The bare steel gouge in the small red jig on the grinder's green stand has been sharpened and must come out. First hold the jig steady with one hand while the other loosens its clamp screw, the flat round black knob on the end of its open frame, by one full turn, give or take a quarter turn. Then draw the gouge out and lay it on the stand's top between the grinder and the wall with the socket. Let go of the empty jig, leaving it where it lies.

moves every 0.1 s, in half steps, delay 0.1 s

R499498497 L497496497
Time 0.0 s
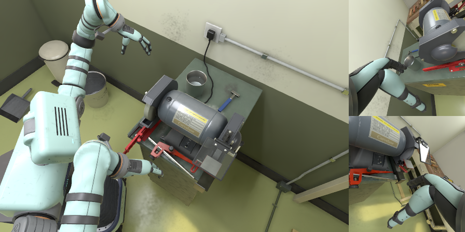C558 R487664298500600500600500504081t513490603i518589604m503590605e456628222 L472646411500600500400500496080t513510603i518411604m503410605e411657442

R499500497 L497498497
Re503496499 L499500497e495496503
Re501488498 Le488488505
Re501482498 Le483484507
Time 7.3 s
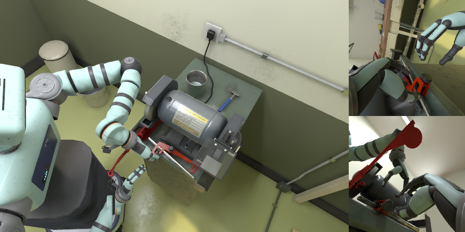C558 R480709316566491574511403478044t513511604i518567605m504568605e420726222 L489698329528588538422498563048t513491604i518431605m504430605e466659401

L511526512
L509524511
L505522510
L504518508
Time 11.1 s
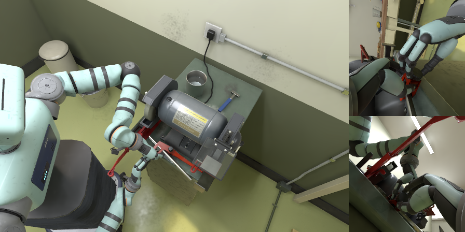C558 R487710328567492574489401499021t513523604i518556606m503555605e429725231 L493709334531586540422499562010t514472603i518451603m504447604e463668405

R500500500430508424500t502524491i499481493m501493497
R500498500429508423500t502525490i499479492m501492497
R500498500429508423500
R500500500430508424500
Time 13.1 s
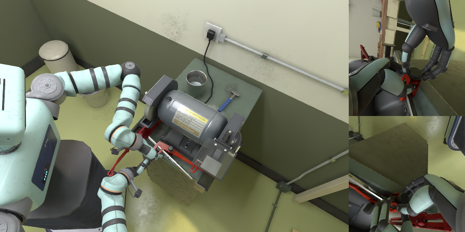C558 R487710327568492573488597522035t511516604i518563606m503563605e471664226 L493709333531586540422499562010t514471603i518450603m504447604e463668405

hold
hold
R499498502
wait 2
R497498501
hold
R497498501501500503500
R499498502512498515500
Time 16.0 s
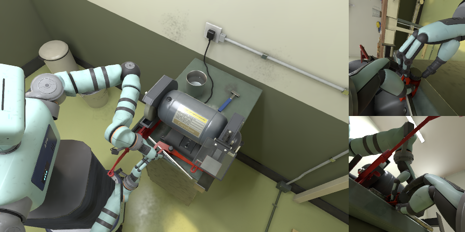C558 R487710328568492573512403478027t513519605i518558606m503559605e424729235 L493709334531586540422499562010t513471602i517450603m504447604e463668405

Rt500505500m500495500
Rt500505498i500493498m501498499
R499498502499500497500t501515496i499486496m501495498
R499498502492500491500t502520493i499482495m501493497
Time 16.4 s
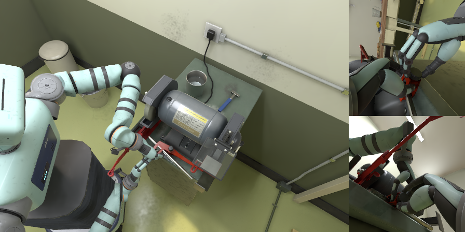C558 R487710328568491573511403478022t513522604i518557606m503557606e424729235 L493709334531586540422499562010t513471602i517450603m504447604e463668405

R497498501484502484500t502522492i499482494m500492496
R499498502477504475500t502524491i499481493m500491496
R500498500470504469500t503526489i499480492m500490496
R500498500469502466500t503526490m501491497
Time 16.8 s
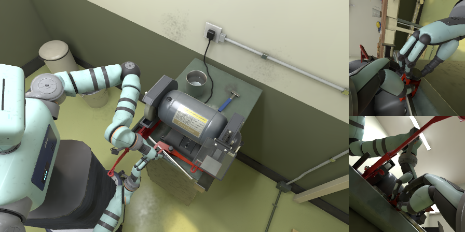C558 R487710328568492573493400495020t513523604i518556606m503556605e428726232 L493709334531586540422499562010t513471602i517450603m504447604e463668405

R500498500470502469500
R500498500477502475500
R499500502484502484500
R499500502492502491500
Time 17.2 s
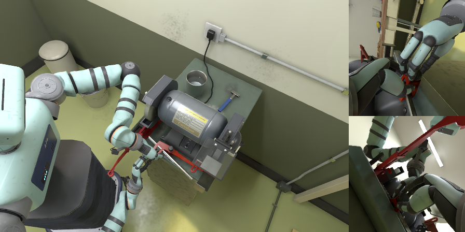C558 R487710328568492573475404513020t513523604i518556606m503556605e432723228 L493709334531586540422499562010t513471602i517451603m504447604e463668405

hold
hold
R500498500500500500500
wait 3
R499498502487500487500
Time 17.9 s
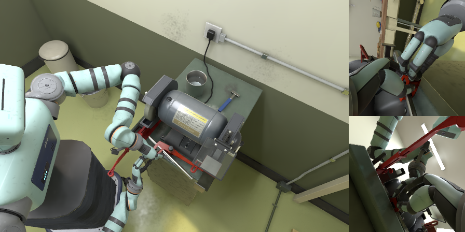C558 R487710328568491573473405514020t513523604i518556606m503556605e433723228 L493709334531586540422499562010t513471602i517450603m504447604e463668405

R497498501472502472500
R497500501454506453500
R499500502441508436500
R500498500435508430500
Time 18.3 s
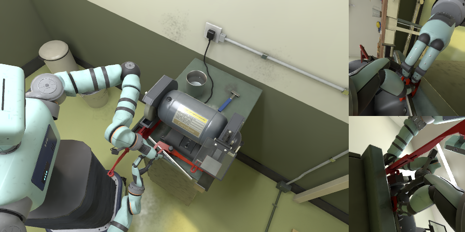C558 R487710328568492573445428543020t512523604i518556605m503556605e439715221 L493709334531586540422499562010t513471603i517451603m504447604e463668405

R500498500431508429500
R500498500431506429500
R500498500431506429500
R499498502431508429500
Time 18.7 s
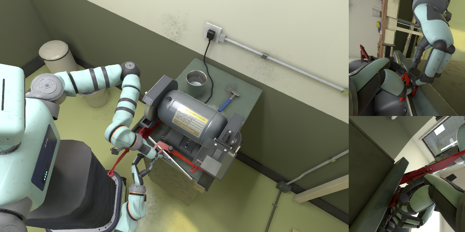C558 R487710328568492573427487567020t512523604i518555605m503556605e447704214 L493709334531586540422499562010t513471603i517451603m504447604e463668405

R499498502432508427500
R499498502431506429500
R499498502432506431500e566386530
R499498502432508431500
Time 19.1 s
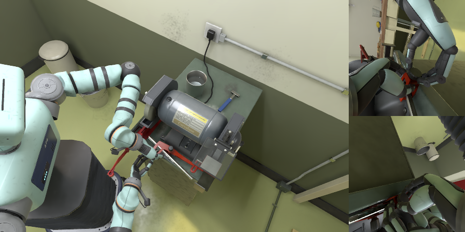C558 R487710328568492573445559558020t512523604i518555605m503556605e460682212 L493709334531586540422499562010t513471602i517451603m504447604e463668405

R499498502435508434500t503520493i499485495m500493497
R499498502448506447500t501507498i500495499m500498499
R499498502464504463500t500499500i500501500m500501500
R499498502481502481500t500499500i500501500m500502500
